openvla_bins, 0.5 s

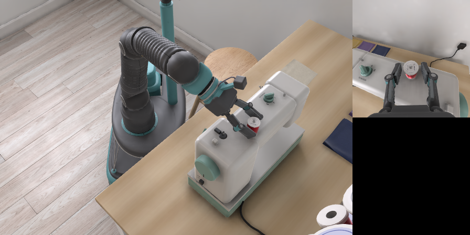R 196 19 929, 77 60 21, -42 73 -54, 48. Camera 1068, -4 -60 -80

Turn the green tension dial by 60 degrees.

103 95 122 127 112 104 127
